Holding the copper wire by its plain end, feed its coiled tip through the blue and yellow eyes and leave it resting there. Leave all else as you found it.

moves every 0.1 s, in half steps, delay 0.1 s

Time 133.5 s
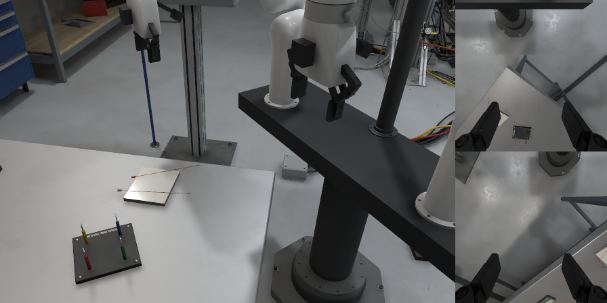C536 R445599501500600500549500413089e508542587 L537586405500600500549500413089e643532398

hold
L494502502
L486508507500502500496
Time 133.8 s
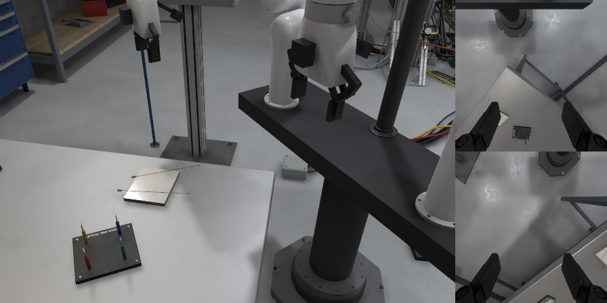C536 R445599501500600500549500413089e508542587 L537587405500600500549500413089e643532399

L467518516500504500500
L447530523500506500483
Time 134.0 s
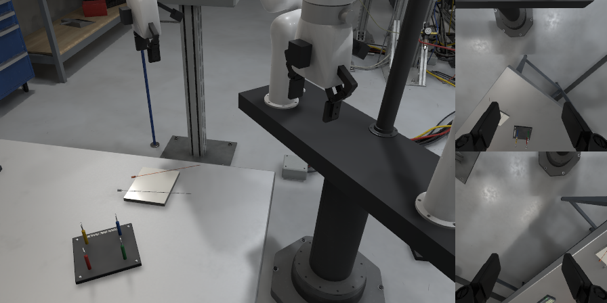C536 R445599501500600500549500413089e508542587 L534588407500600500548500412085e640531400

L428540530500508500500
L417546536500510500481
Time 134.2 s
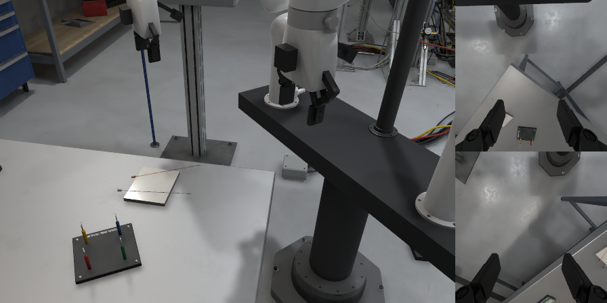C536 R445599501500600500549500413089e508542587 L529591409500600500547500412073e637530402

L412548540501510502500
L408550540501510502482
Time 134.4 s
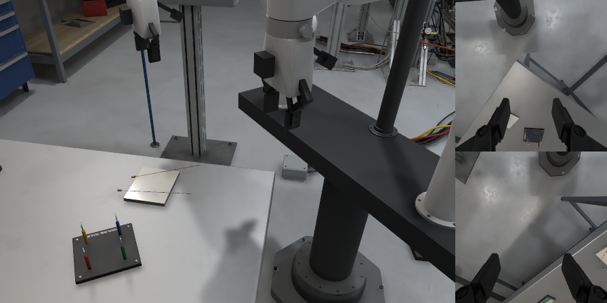C536 R445599501500600500549500413089e508542587 L521595412501600500543500410059e629528408

L410548539501510502500
L408548540501510502482
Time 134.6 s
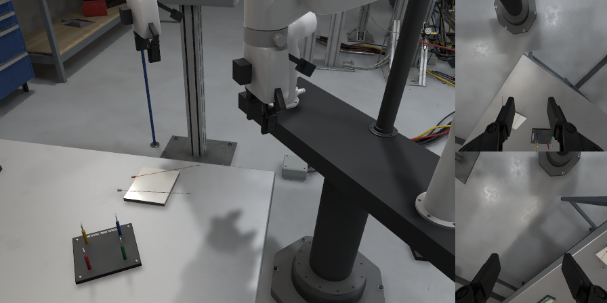C536 R445599501500600500549500413089e508542587 L512600416501600500540500409047e620527417

L410548539499510503500
L407550538499510503487
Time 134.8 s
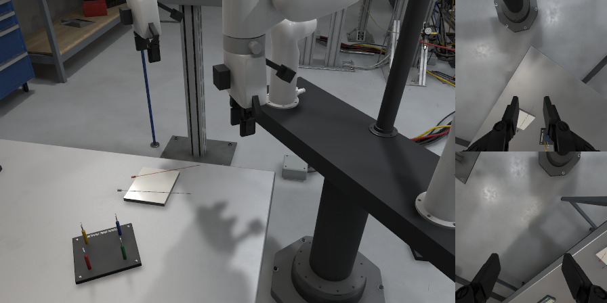C536 R445599501500600500549500413089e508542587 L501606421501600500536499407033e606531432

L410556539501510502500
L415562537503510501500
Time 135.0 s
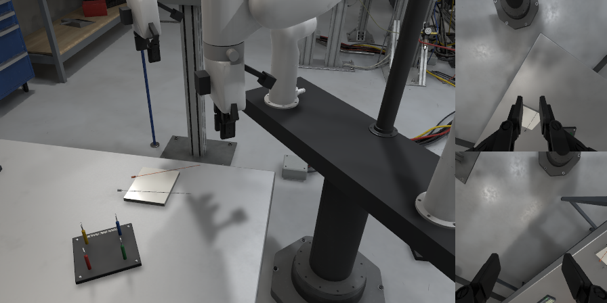C536 R445599501500600500549500413089e508542587 L494610424501600499534499406025e601533436

L430570530501508502500
L447572523501506502500e446546526
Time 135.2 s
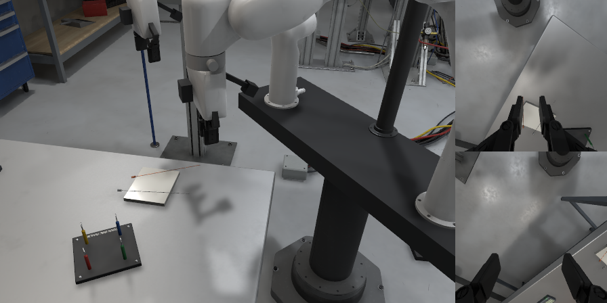C536 R445599501500600500549500413089e508542587 L486616428501600500530500405025e592539440

L469562513
L485544505
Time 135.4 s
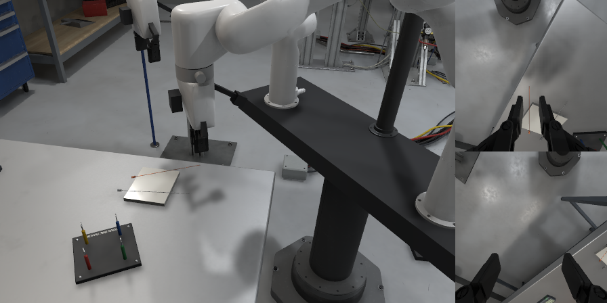C536 R445599501500600500549500413089e508542587 L481623430501600499529499404025e586544443

L496522499
L500512500
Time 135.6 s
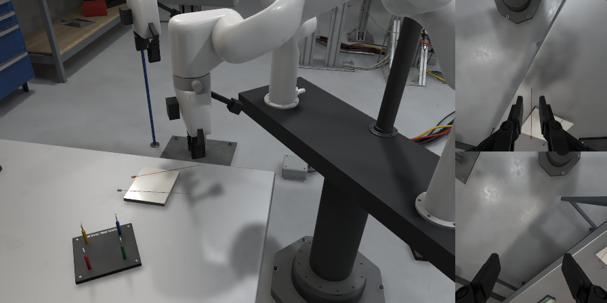C536 R445599501500600500549500413089e508542587 L480627430501600500529500404025e584546444

L500504500
hold
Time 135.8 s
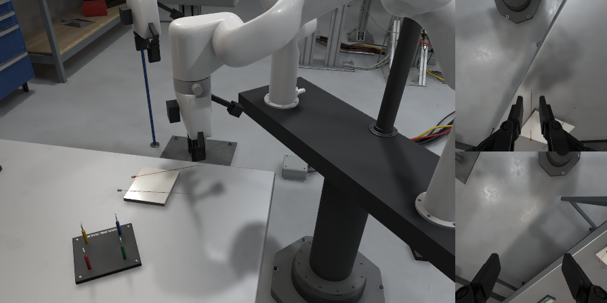C536 R445599501500600500549500413089e508542587 L480628430500600500529500404025e584546444

hold
L500506500
L500514500
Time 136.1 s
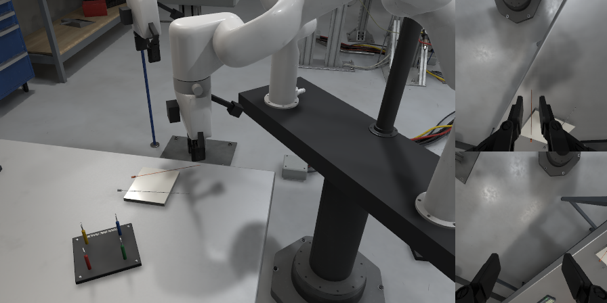C536 R445599501500600500549500413089e508542587 L480628430500600500529500404025e584546444

L502530499
L502540499
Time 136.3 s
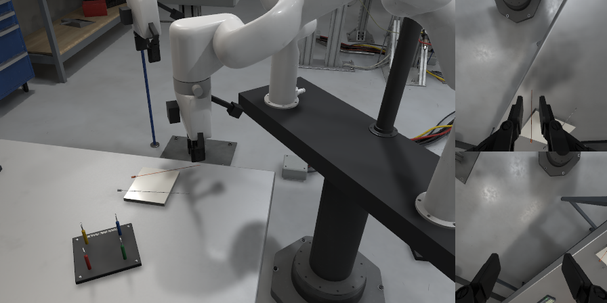C536 R445599501500600500549500413089e508542587 L480629430500600500529500404025e584546444

L502536499e494504496
L501522502e495500493
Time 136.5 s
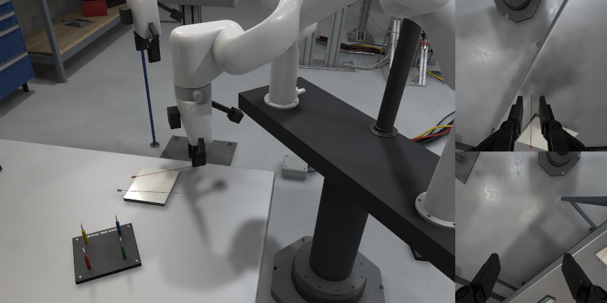C536 R445599501500600500549500413089e508542587 L480634430500600500529500404025e583547444

L500508500
L501504502500502500500
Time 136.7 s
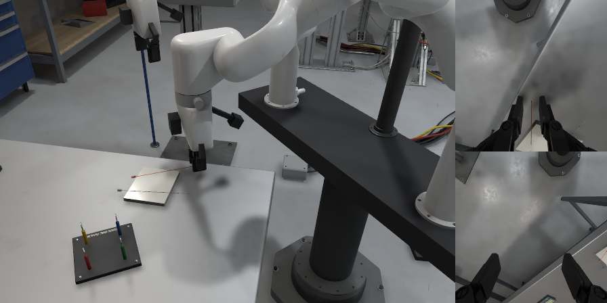C536 R445599501500600500549500413089e508542587 L480636430500600500529500404025e583547444

hold
L497498499500500500489
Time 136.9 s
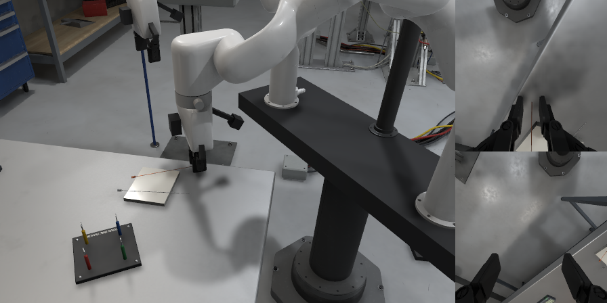C536 R445599501500600500549500413089e508542587 L480636430500600500528500404025e583547443

hold
L500500500
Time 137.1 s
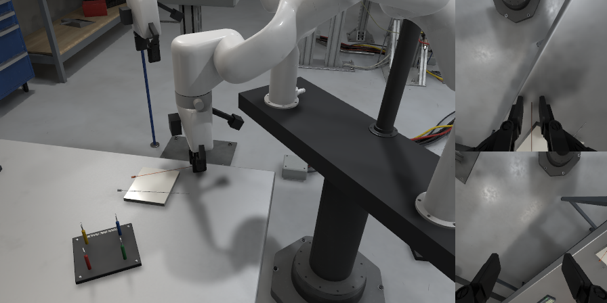C536 R445599501500600500549500413089e508542587 L480636430500600500528500404021e583547443

hold
L500500500500500500486
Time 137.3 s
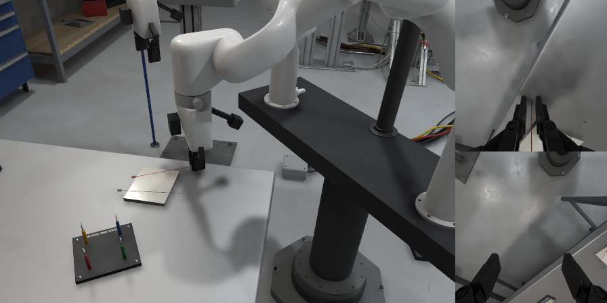C536 R445599501500600500549500413089e508542587 L480636430500600500528500404014e583547443

L500498500
L500500500
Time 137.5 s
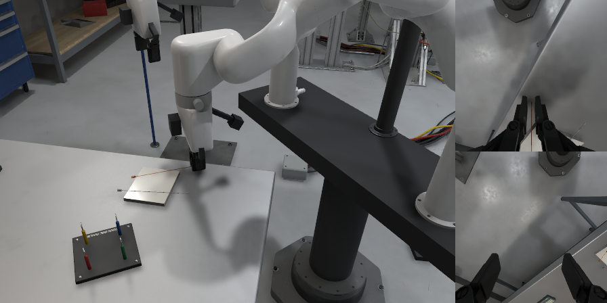C536 R445599501500600500549500413089e508542587 L480636430500600500528500404006e583547443

hold
L498498501
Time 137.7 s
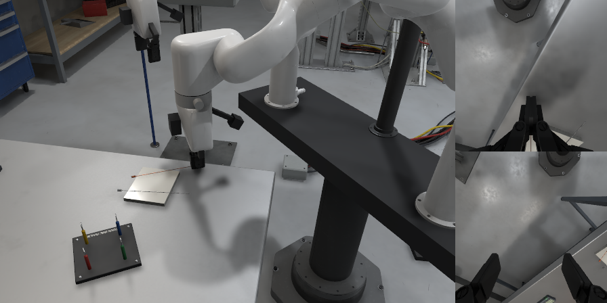C536 R445599501500600500549500413089e508542587 L480636430500600500528500404000e583547443

L500488500
L501474496
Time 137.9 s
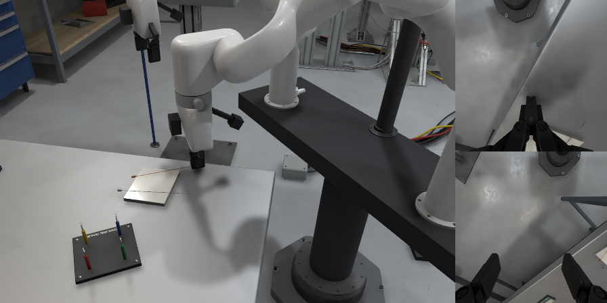C536 R445599501500600500549500413089e508542587 L480636430500600500528500404000e583547443

L503454480
L504442458500498500500
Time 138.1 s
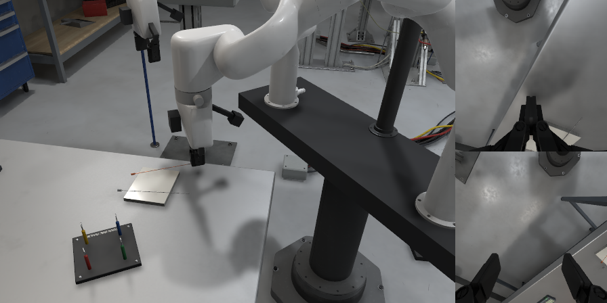C536 R445599501500600500549500413089e508542587 L480633430500600500528500404000e583546443

L507454425500494500500e510480462
L511476407500494500500e506480445
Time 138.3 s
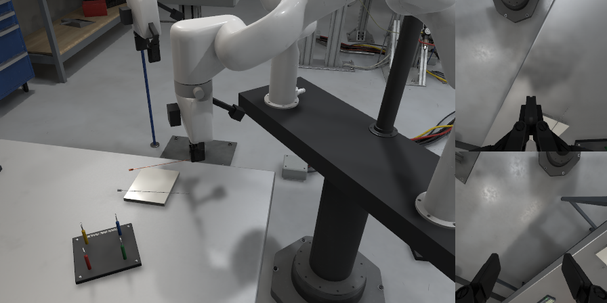C536 R445599501500600500549500413089e508542587 L481627425500600500529500404000e585545441

L515496395502494499500e503482433
L513496395502494499500e505486430
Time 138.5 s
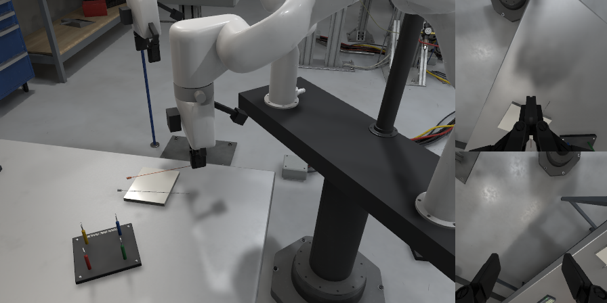C536 R445599501500600500549500413089e508542587 L482626415500600499531499405000e585543436

L513496400500494500500e505490432
L512498409500496500500e505494439
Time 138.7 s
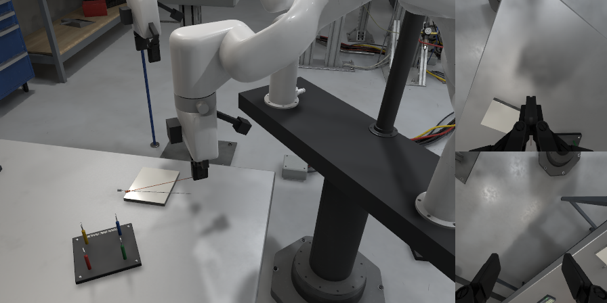C536 R445599501500600500549500413089e508542587 L484625405500600500533500406000e585541429

L509496435501498502500e505496454
L505500460e502498471
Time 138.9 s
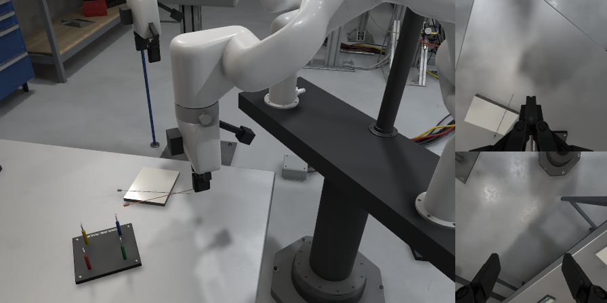C536 R445599501500600500549500413089e508542587 L485625394500600500535500406000e586540421

L503500484e501500485
L501500491e499500492
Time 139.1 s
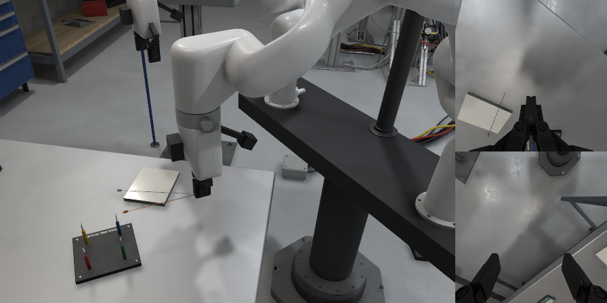C536 R445599501500600500549500413089e508542587 L485625393500600500535500406000e586540419

L501500496
hold
